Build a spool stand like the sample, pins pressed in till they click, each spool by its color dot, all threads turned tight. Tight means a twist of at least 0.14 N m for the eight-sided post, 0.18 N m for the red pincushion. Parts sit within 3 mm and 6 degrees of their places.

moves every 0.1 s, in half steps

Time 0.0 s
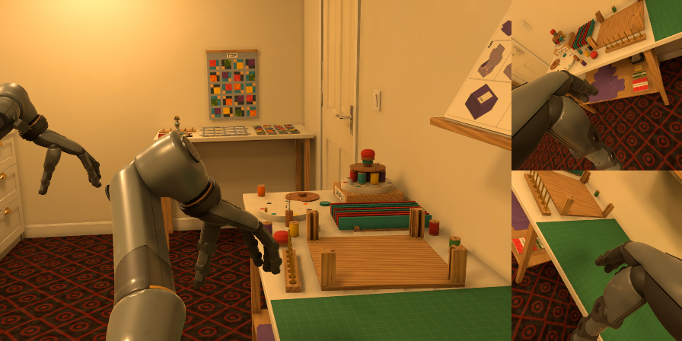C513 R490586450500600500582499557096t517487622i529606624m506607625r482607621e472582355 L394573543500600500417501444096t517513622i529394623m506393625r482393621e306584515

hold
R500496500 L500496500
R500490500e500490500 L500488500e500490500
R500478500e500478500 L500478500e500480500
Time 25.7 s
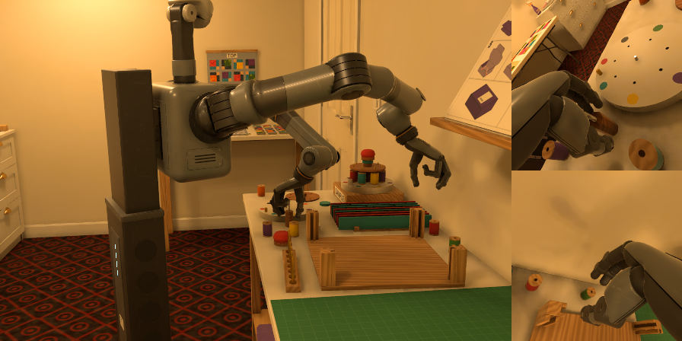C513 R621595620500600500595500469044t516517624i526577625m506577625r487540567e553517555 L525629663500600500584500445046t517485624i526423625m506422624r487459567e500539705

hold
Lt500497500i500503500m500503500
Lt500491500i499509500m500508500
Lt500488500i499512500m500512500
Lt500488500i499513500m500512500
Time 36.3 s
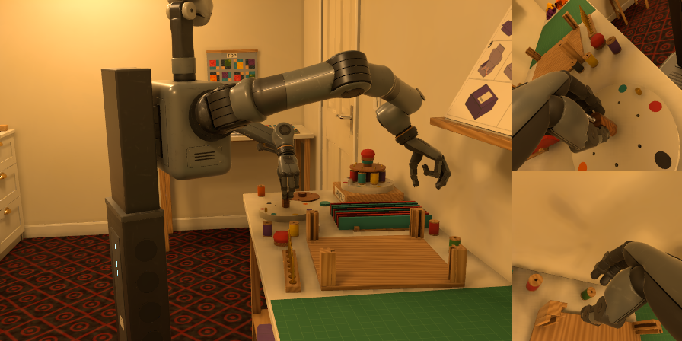C513 R621595620500600500595500469044t516517624i526577625m506577625r487540567e553516555 L523623698500600500492500600017t517471623i525437624m506438624r487460562e443547741

L499500498500614500500t504464484i499516493m500517491r500500497
L499500498502614499500t504466485i499516494m500517492r500500497
L499500498501614502500t504467486i499515494m500516492
L499500498501614502500t504468486r500499498
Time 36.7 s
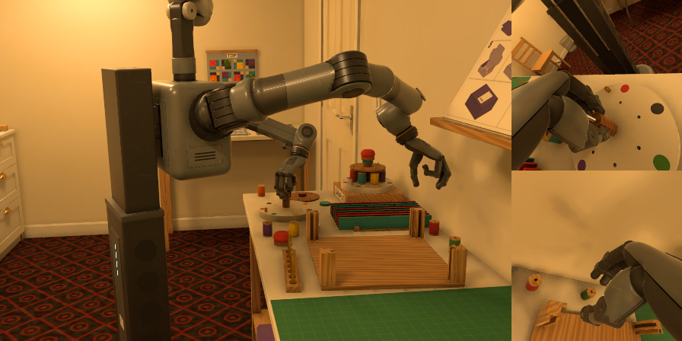C513 R621595620500600500595500469044t516517624i526577625m506577625r487540567e553516555 L524623698500600499569500573017t517471623i525438624m506438624r487460559e463550735

L497500499503614501500t503469487i499514495m500515493r500499498
L498498501503614501500t503470488
L498500501501614502500r500499499e553470472
L498500501500614500500i499513495
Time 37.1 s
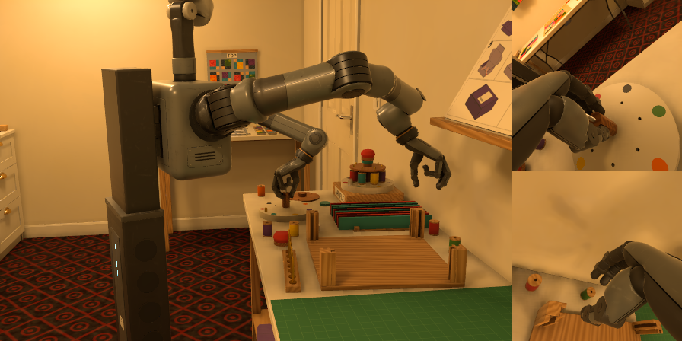C513 R621595620500600500595500469044t516517624i526577625m506577625r487540567e553516555 L524623698500600499600500497017t517471623i525437624m506438624r487458557e476547729

L498498501502614499500t503471488m500514493r500499499
L499498503502614499500e528442484
L499500503503614501500
L499500503501612502500
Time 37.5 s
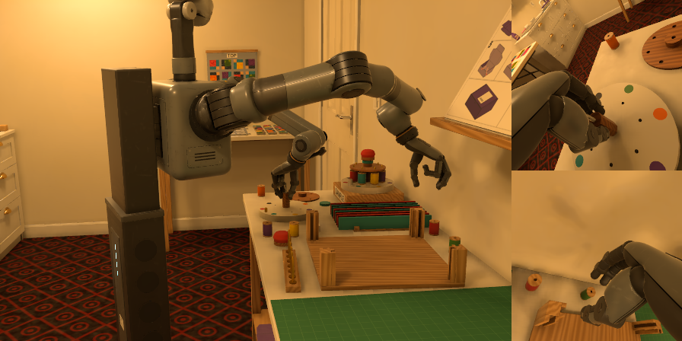C513 R621595620500600500595500469044t516517624i526577625m506577625r487540567e553516555 L524623697500600500564500423017t517471623i525437624m506438624r486457556e482536726

L500498504500612500500
L500500504500612500500t503469488i499514495m500515493
L499500503500612500500
L499500503500612500500
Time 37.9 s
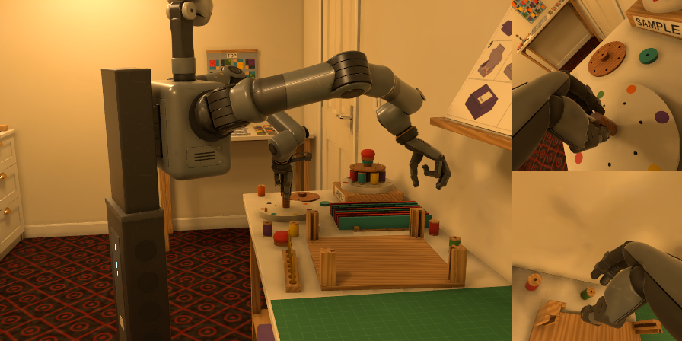C513 R621595620500600500595500469044t516517624i526577625m506577625r487540567e553516555 L524623697500600500487500401017t517471623i525438624m506438624r486457556e477527729

L500500504500612500500
L499500503499612498500
L499500503497614499500
L499500503498614501500
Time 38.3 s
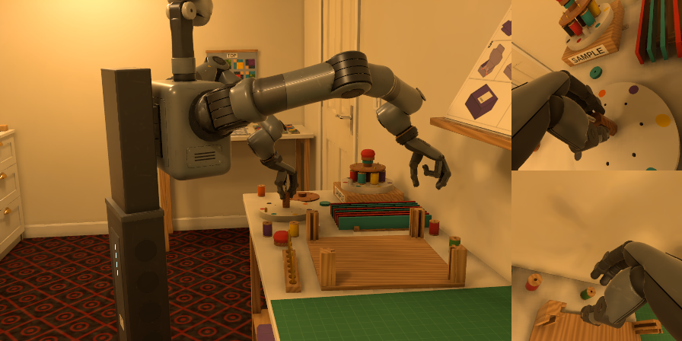C513 R621595620500600500595500469044t516517624i526577625m506577625r487540567e553516555 L524623697499600500417499444017t517471623i525437624m506438624r486457556e462518735

L499500503499610498500
L499500503499594498500
L499500503497572499500e472478500
L501500502497540499500
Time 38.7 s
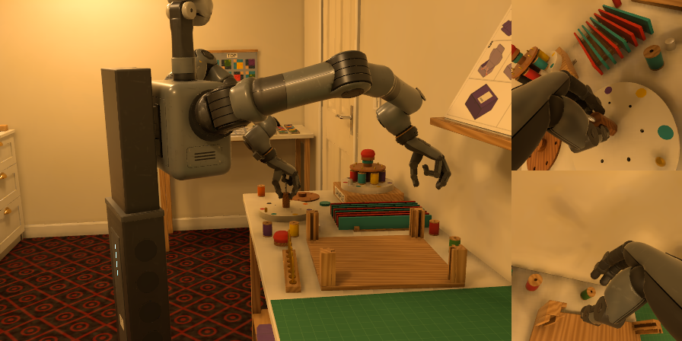C513 R621595620500600500595500469044t516517624i526577625m506577625r487540567e553516555 L524623697500600500400500503017t517471623i525437624m506438624r486457556e451512736

L501500502499514498500t502470488
hold
hold
L501500502498498501500t501477492i499510497m500511495
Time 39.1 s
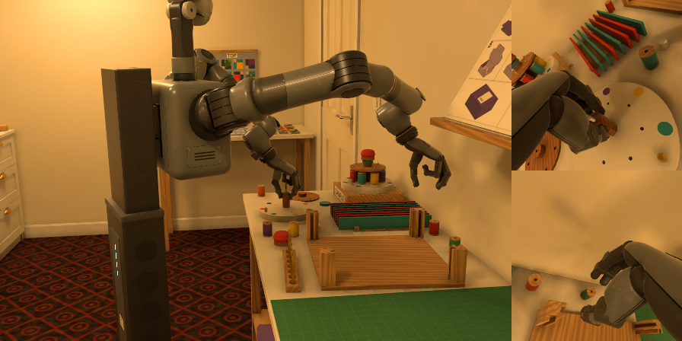C513 R621595620500600500595500469044t516517624i526577625m506577625r487540567e553516555 L524623697500600500400500505017t517471623i525437624m506438624r486457556e450512736

Lt500492498i500503499m500504498
L501500502500498500500t500501500i500499500m500499500
L501500502500494500500t500501500i500499500m500499500
L500500500500480500500t500501500i500498500m500498500
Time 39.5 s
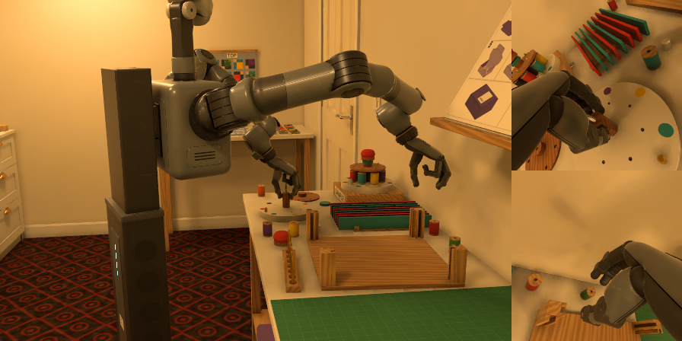C513 R621595620500600500595500469044t516517624i526577625m506577625r487540567e553516555 L524623697500600500400500502022t517474624i525435624m506436625r486457556e450512737

L500500500500458500500t500501500i500498500m500498500
L500500500500426500500t500505500i501494500m500494500r500501502
L502500499500400500500t500505500i501494500m500494500r500501505
L503500498502388499500i500496500r500503506e580538486
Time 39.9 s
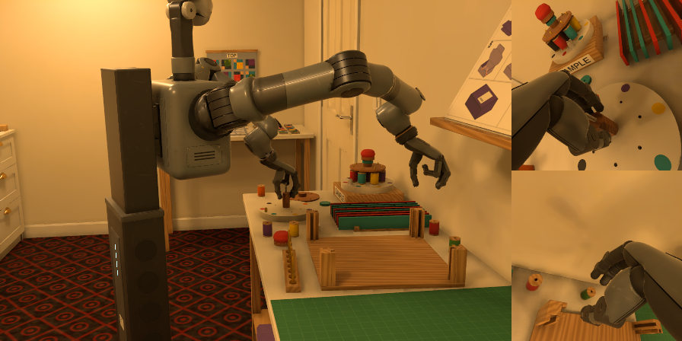C513 R620594620500600500595500469044t516517624i526577625m506577625r487540567e553516555 L524623698500600499416499446032t517478624i526429624m506430624r487459559e454520738

L502500499503386501500t500501500r500502506
L501500497503384501500t500499500r500501505
L499500498503384501500t500499500r500499504
L499500498500386500500
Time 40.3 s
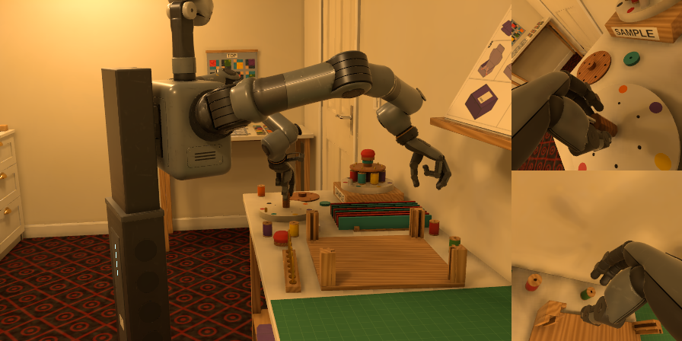C513 R621595620500600500595500469044t516517624i526577625m506577625r487540567e553516555 L524623697500600500475500403032t517478624i526429624m506429624r487460565e472529732

L500500500500384500500e550546471
L500502500501384502500r500500501
L499502498501386502500e531534478
L500500500500388500500e521522484
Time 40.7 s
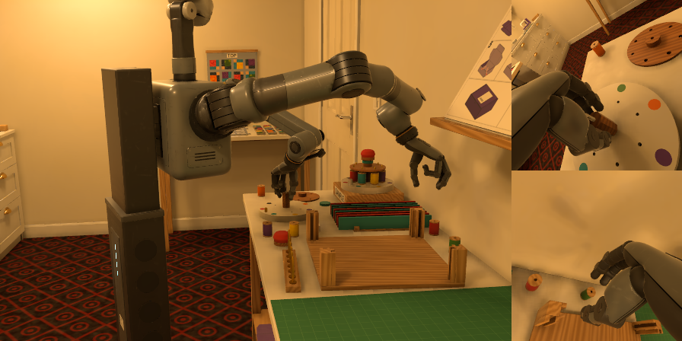C513 R621595620500600500595500469044t516517624i526577625m506577625r487540567e553516555 L524623697500600500566500424032t517478624i526429624m506429624r487460567e480538727

L501498502502386499500
L500500500500386500500
L498502501500388500500
L498500501500388500500
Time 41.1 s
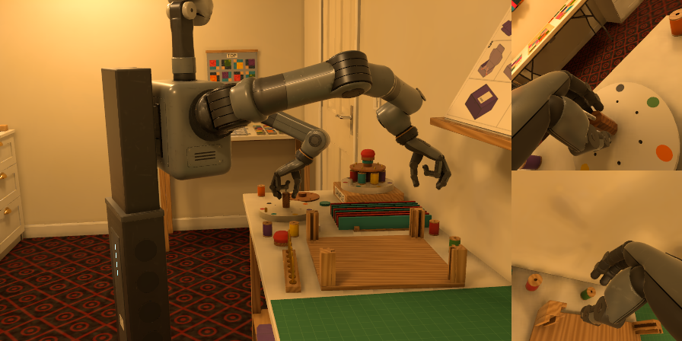C513 R621595620500600500595500469044t516517624i526577625m506577625r487540567e553516555 L524623697499600500600501499032t517478624i526429624m506429624r487460567e479545727

L498500501499388498500
L498500501501386497500
L498500501502386499500
L499502498500386500500
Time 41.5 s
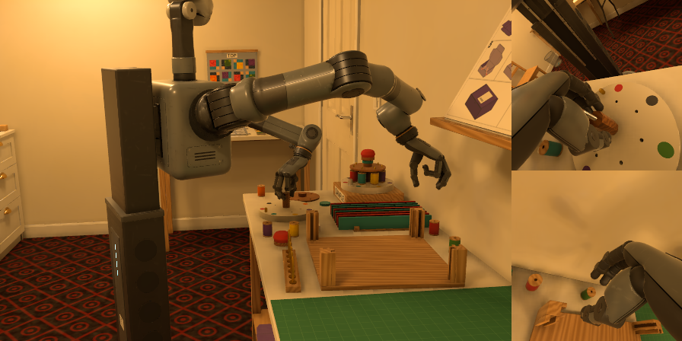C513 R621595620500600500595500469044t516517624i526577625m506577625r487540567e553516555 L524623697499600501567500574032t517478624i526429624m506429624r487460567e468550733

L499502498499386498500
L498500501499384498500
L497498499501386497500
L499500498501386497500
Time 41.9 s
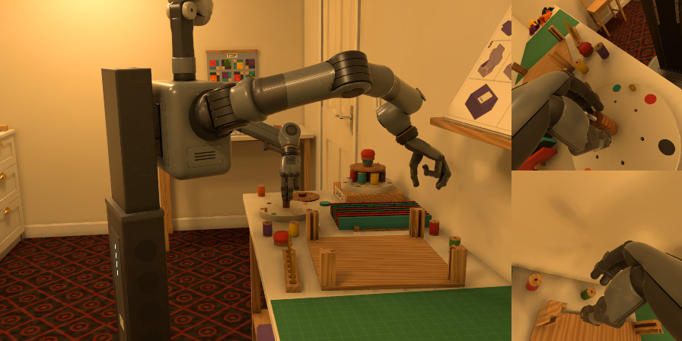C513 R621595620500600500595500469044t516517624i526577625m506577625r487540567e553516555 L524623698499600501488499599032t517478624i526429624m506429624r487460567e448549740

L499500498501390497500
L499498498499406498500
L498498497499426498500
L498500497499458498500
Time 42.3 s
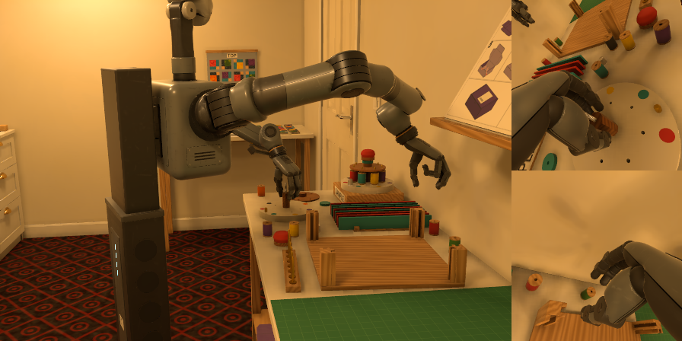C513 R621595620500600500595500469044t516517624i526577625m506577625r487540567e553516555 L524623698499600500434500575032t517478624i526429624m506429624r487460567e434543742

hold
hold
hold
L499498498502502499500t500497500i500501500m500503500
Lt500492500i499507500m500505500
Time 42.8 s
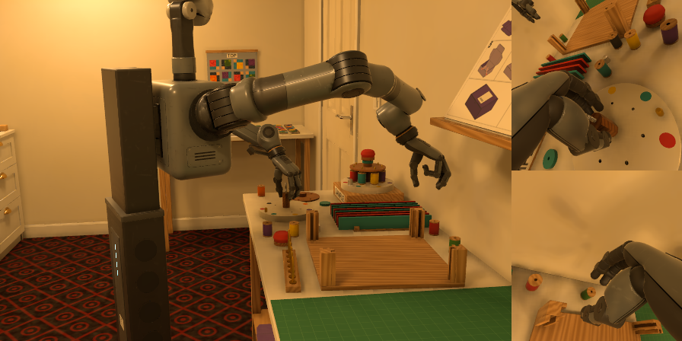C513 R621595620500600500595500469044t516517624i526577625m506577625r487540567e553516555 L524623697500600500430500572031t517477624i526429624m506430624r487460567e433542742

L500498500500502500500t500495500i499510500m500505500
Lt500501500i500504500m500505500
Li500504500m500505500
L500500500500504500500t500493498m500502499
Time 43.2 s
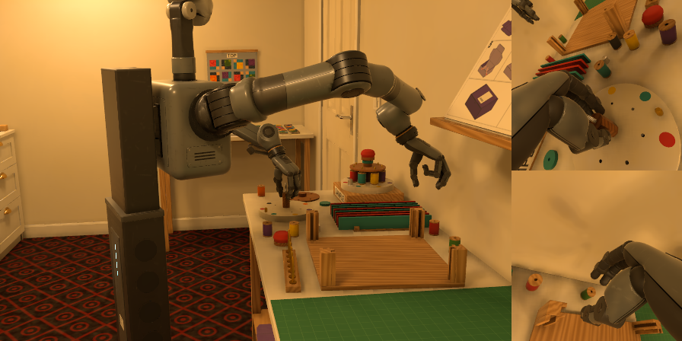C513 R621595620500600500595500469044t516517624i526577625m506577625r487540567e553516555 L524623697500600500431500572023t517476624i525436624m506436625r487460567e433542742

L499500498500528500500t501483496i499507498m500505497r500500497
L497500499500556500500t502481495i499508497m500505497
L500500500500584500500t502479494i499510497m500507497r500500497
L500500500500604500500t502476492i499512496m500509496r500500497
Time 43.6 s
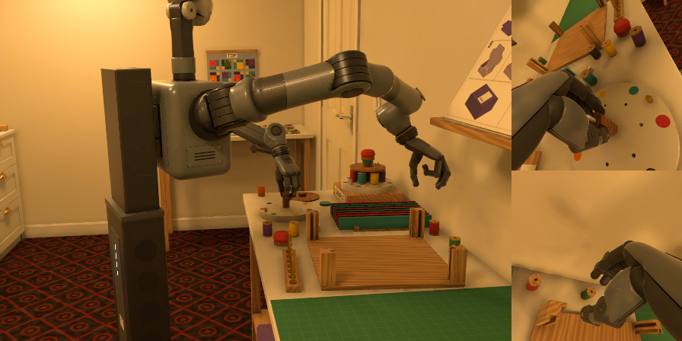C513 R621595620500600500595500469044t516517624i526577625m506577625r487540567e553516555 L523623697500600500453500588018t517472623i525437624m506437624r487459564e439547741

L500500500500612500500t503473490i499514495m500511495r500500497
L500500500500614500500t503470488i499516494m500513494r500500497
L500500500500614500500t504467486i499517493m500515493r500500497
L500500500503614501500t504466485i499518493
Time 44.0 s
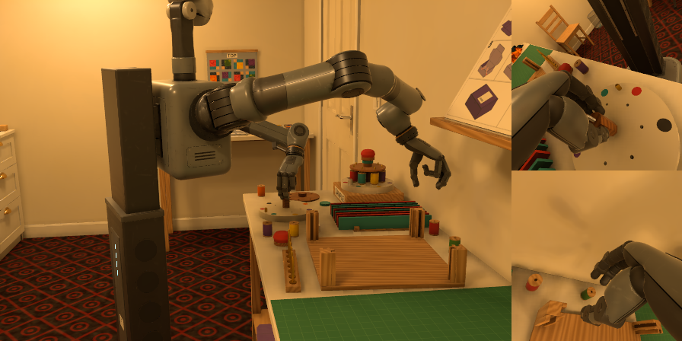C513 R621595620500600500595500469044t516517624i526577625m506577625r487540567e553516555 L523623698501600499543501590017t517471623i525437624m506437623r487459560e458552737

L500498500503614501500t505466485r500499497
L500498500503614501500
L498500501501614502500e567474468
L498498501502614499500r500499499
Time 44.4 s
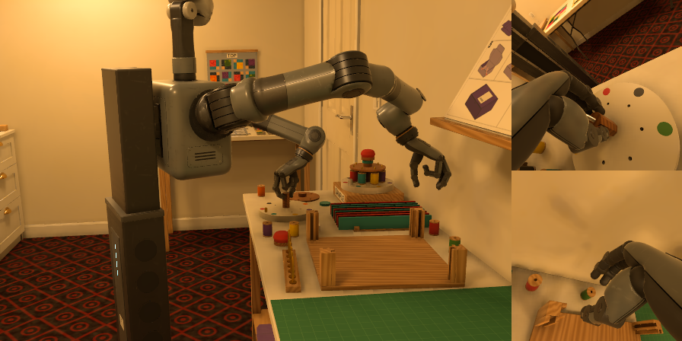C513 R621595620500600500595500469044t516517624i526577625m506577625r487540567e553516555 L524623698500600499596500529017t517471623i525438624m506437623r487458557e473549730

L498498501502614499500e543458478
L499498503503614501500e535452480
L499500503503614501500
L499500503500612500500t505467486
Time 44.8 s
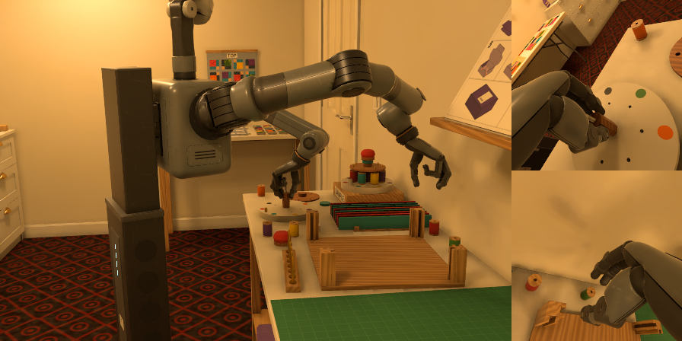C513 R621595620500600500595500469044t516517624i526577625m506577625r487540567e554515555 L524623698500600500585500448017t517471623i525438624m506437623r486458557e481540726

L499498505500614500500
L500500504500612500500e487450510
L500500504500612500500
L500500504500614500500t505468486i499516493m500513494
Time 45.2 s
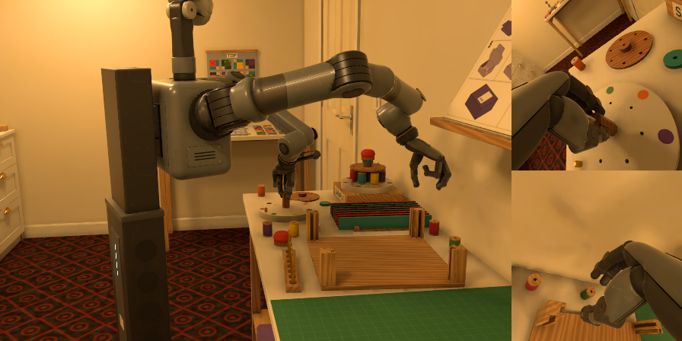C513 R621595619500600500595500469044t516517624i526577625m506577625r487540567e553516555 L524623697500600500518500402017t517471623i525438624m506438623r486458557e478530728

L500500504500612500500e445462532
L500500504500612500500
L500500504499612498500
L500500504499612498500t504465485i499517494m500514494
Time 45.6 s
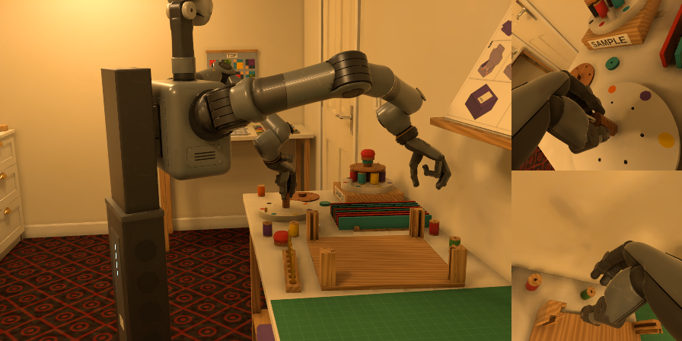C513 R621595620500600500595500469044t516517624i526577625m506577625r487540567e553516555 L524623697500600500439500421017t517471623i525438624m506438623r486458557e465522734

L499500503500612500500
L499500503500610500500e428460511
L499500503497594499500
L499500503497574499500t504467486
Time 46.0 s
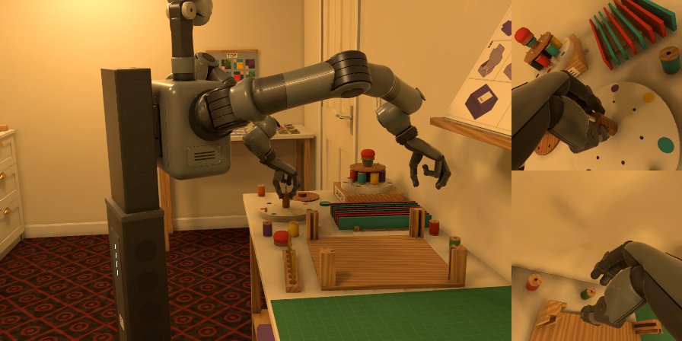C513 R621595620500600500595500469044t516517624i526577625m506577625r487540567e553516555 L524623697500600501401500487017t517471623i525437624m506438624r486458557e451514737

L502500503497542499500e489484497
Lt504469487m500514494
hold
hold
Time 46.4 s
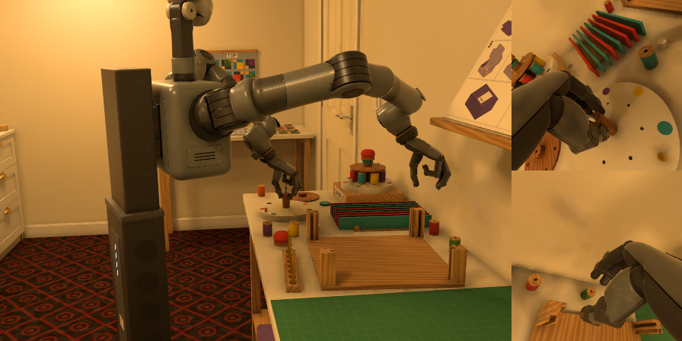C513 R621595620500600500595500469044t516517624i526577625m506577625r487540567e553516555 L524623697500600500400500506017t517471623i525437624m506438624r486458557e450513737

Lt502477492i499513496m500510496
L502500503500496500500t501492498i500504499m500503499
Lt500501500i500499500m500499500
L501500502498494501500t500501500i500499500m500499500
L501500502498478501500t500501500i500498500m500498500
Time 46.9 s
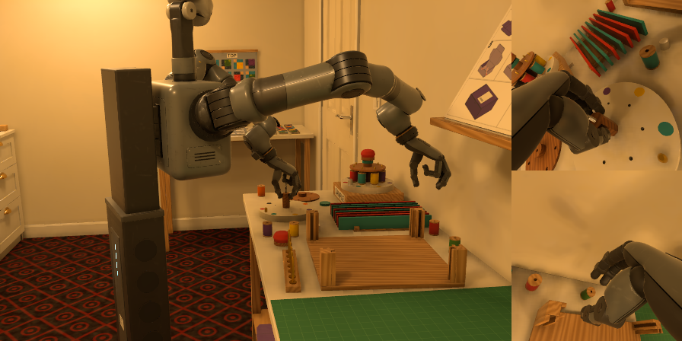C513 R621595620500600500595500469044t516517624i526577625m506577625r487540567e553516555 L524623697500600501400500504021t518473623i525436625m506436624r486458557e450513737

L501500502500456500500t500501500i500498500m500498500
L500500500500424500500t500505500i501494500m500494500r500501502e523534503
L502500499500400500500i501494500r500501505
L503500498502388499500i500496500r500502506
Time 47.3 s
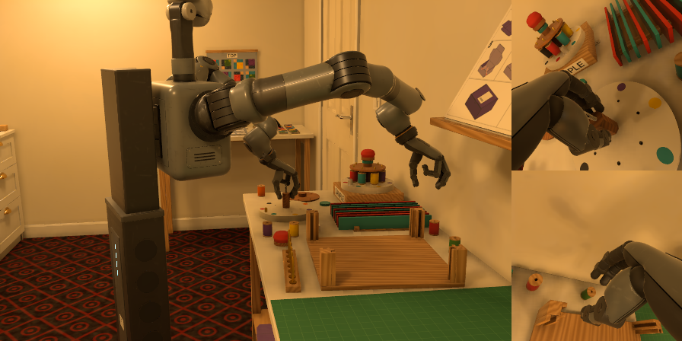C513 R620595620500600500595500469044t516517624i526577625m506577625r487540567e553516555 L524623698499600499411499455030t517477623i526430625m506431624r487459559e454519737

L503500498502384499500t499501500m500498500r500501506
L502500499502384499500r500501505e590542469
L500500500502386499500t500499500
L500500500503384501500t500499500r500500502
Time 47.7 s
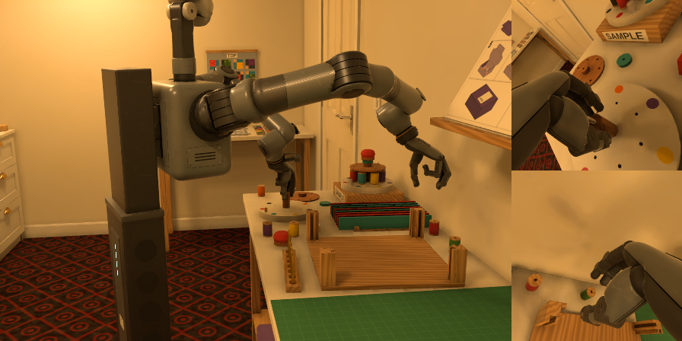C513 R621595620500600500595500469044t516517624i526577625m506577625r487540567e553516555 L524623698501600500475500403033t517478623i526429625m506429624r487460566e471528732

L501500497501384502500
L501500497500386500500
L500500500500386500500e529530479
L500500500500386500500
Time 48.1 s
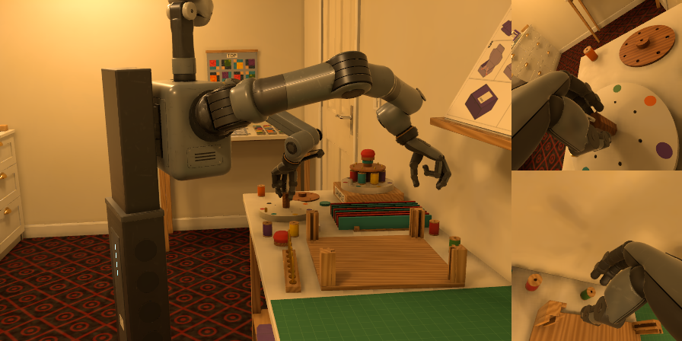C513 R621595620500600500595500469044t516517624i526577625m506577625r487540567e553516555 L524623697500600500557500418032t517478623i526429625m506429624r487460566e480538727

L501500502500388500500e504524495
L498502501500386500500
L501500502500386500500
L500500500500386500500
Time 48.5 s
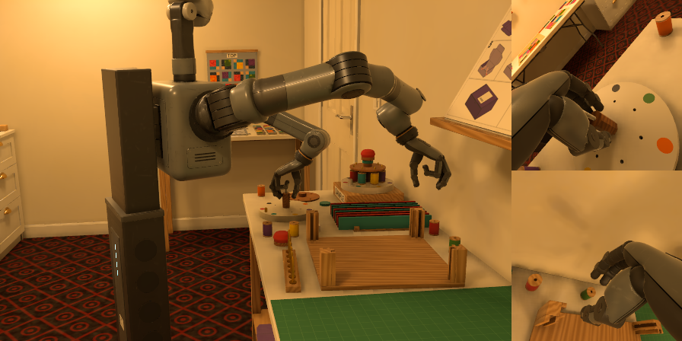C513 R621595620500600500595500469044t516517624i526577625m506577625r487540567e553516555 L524623697499600500599501489032t517478623i526429625m506429624r487460566e479545727

L498500501501388497500
L498500501502386499500
L498500501500386500500
L498502501499386498500
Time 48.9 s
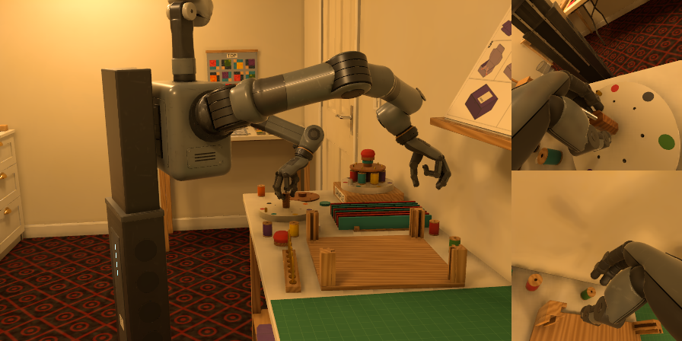C513 R621595620500600500595500469044t516517624i526577625m506577625r487540567e553516555 L524623697499600500574500567032t517478623i526429625m506429624r487460566e468550733

L498502501501386497500
L497500499501386497500
L499498498499386498500
L499500498499386498500
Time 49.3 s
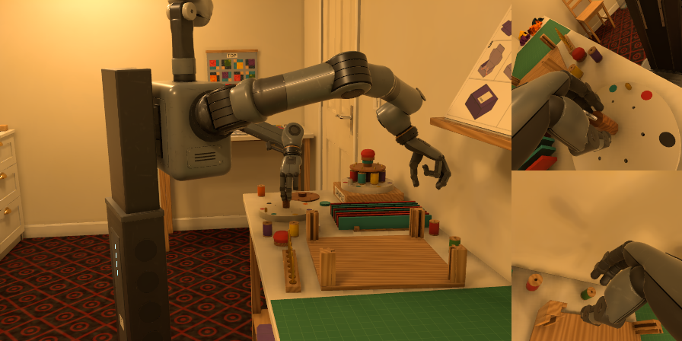C513 R621595620500600500595500469044t516517624i526577625m506577625r487540567e553516555 L524623698499600500499500600032t517478623i526429625m506429624r487460566e449549740

L499500498501390497500
L499500498501406497500
L498498497499428498500
L498498497499458498500
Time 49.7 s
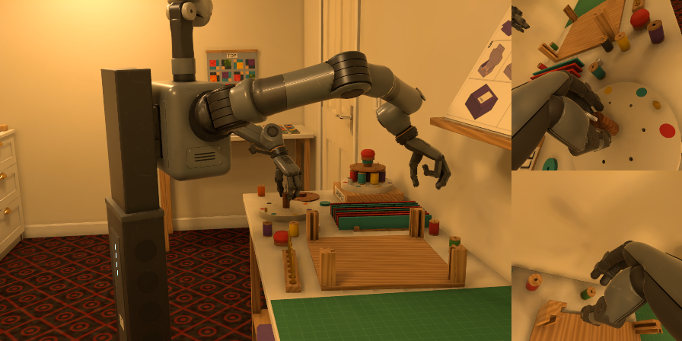C513 R621595620500600500595500469044t516517624i526577625m506577625r487540567e553516555 L524623698499600500435500576032t517478623i526429625m506429624r487460566e435543742

hold
hold
hold
L497502499t500498500i500503500m500502500
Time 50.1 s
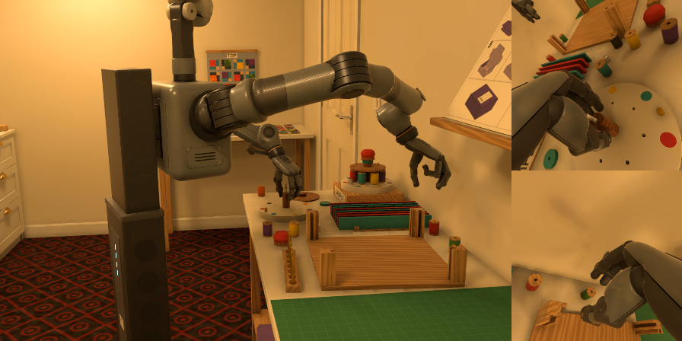C513 R621595620500600500595500469044t516517624i526577625m506577625r487540567e553516555 L524623697500600500430500572032t517477623i526429625m506429624r487460566e433542742

L496502498500502500500t500492500i499508500m500507501
Lt500490500i500505500m500509501
Lt500496500i499505500m500505500
Lm500501499
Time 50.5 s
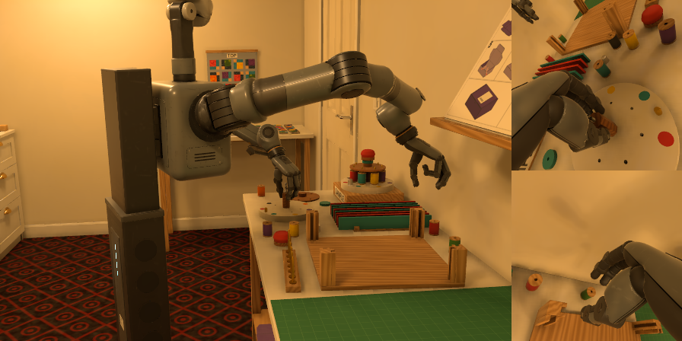C513 R621595620500600500595500469044t516517624i526577625m506577625r487540567e553516555 L524623697500600500431500572021t517473624i525436625m506436625r487460566e433542742

L502500499500506500500t502484495i499508498m500507497r500500498
L500500500500528500500t504470489i499514495m500513494r500500497
L500500500500556500500t505463484i499517493m500516492
L499500498500584500500t504465484r500500497
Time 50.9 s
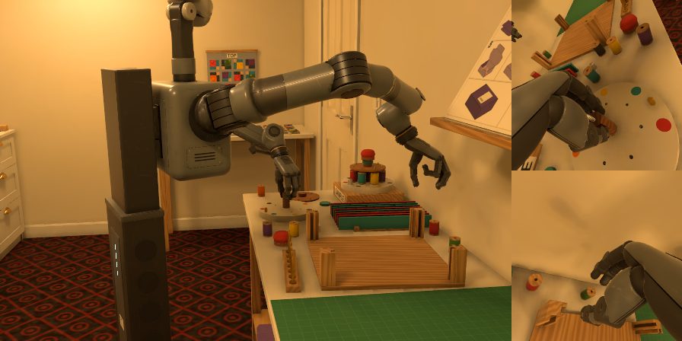C513 R621595620500600500595500469044t516517624i526577625m506577625r487540567e553516555 L523624698500600500454500589017t517470623i525437624m506437624r487460564e436545742

L499500498500604500500t504464484i498519493m500517492r500500497
L499500498500614500500r500500497
L499498498500614500500r500500497
L499500498500612500500t504466485i499518493m500516493
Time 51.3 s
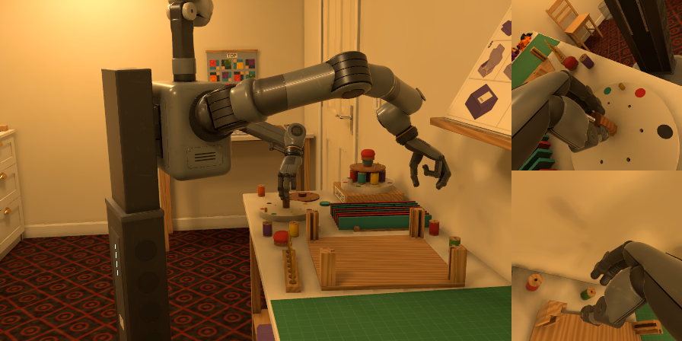C513 R621595620500600500595500469044t516517624i526577625m506577625r487540567e553516555 L523624698500600499533500594017t516470623i525438624m506437624r487460560e453551739

L499500498500614500500t504469487i499516494m500515494r500499497
L497500499503616501500t504471488i499515494m500514494
L498500501503616501500t503473489i499514495m500513494
L498500501503614501500t503474491i499513496m500512495r500499499
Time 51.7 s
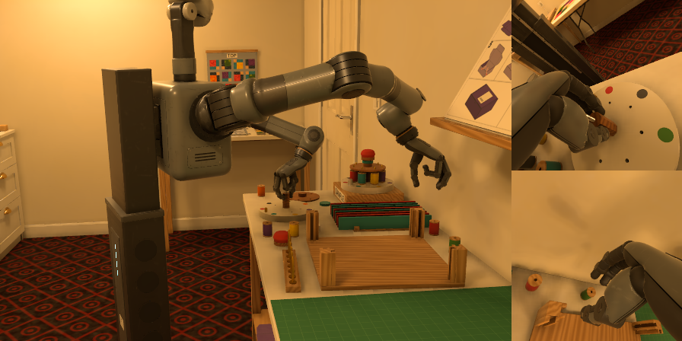C513 R621595620500600500595500469044t516517624i526577625m506577625r487540567e553516555 L524624698500600499592500538017t516471623i525438624m506438624r487459557e470550732

L498498501501612502500i499512496m500511495
L498498501501614502500r500499499e546456476
L499500503502614499500t503475491e537442481
L499500503502614499500
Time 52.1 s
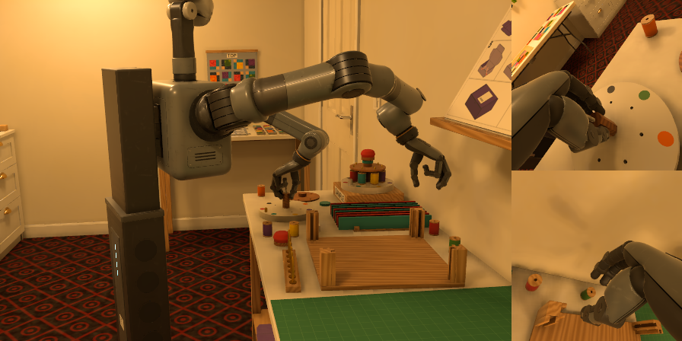C513 R621595620500600500595500469044t516517624i526577625m506577625r487540567e553516555 L524624698501600499590499457017t517471623i525438624m506438624r486458556e480542727

L498498504500612500500
L499500505501614502500t503473490i499513495m500512495
L500500504501612502500
L500500504500612500500t503471489i499513495
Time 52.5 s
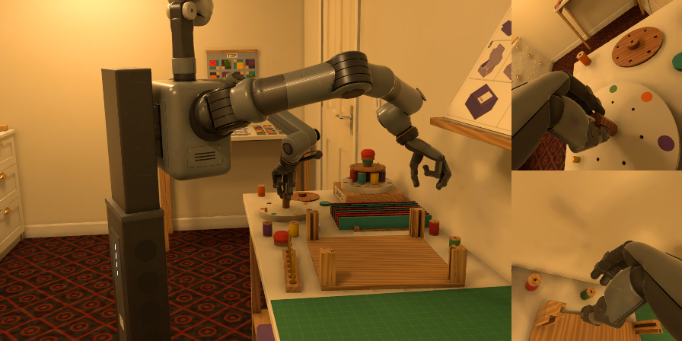C513 R621595620500600500595500469044t516517624i526577625m506577625r487540567e553516555 L524624697499600500528500404017t517472623i525438624m506438624r486458556e480533727

L498500504499612498500t503470489
L499500503500614500500
L500500504500612500500i499514495
L500500504499612498500t503471489
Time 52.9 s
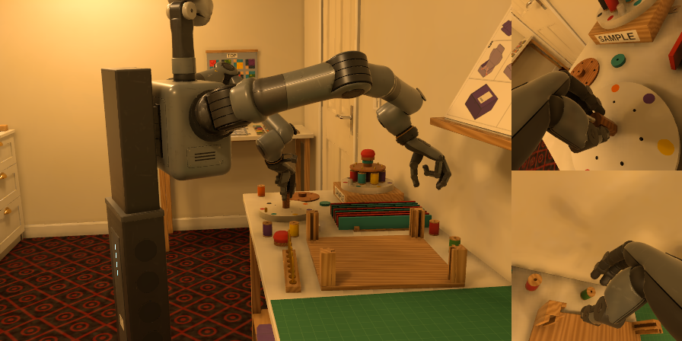C513 R621595620500600500595500469044t516517624i526577625m506577625r487540567e553516555 L524624697499600500447499415017t517471623i525438624m506438624r486458556e470524732

L499500503499612498500
L499500503500612500500
L499500503500610500500
L498500504497596499500
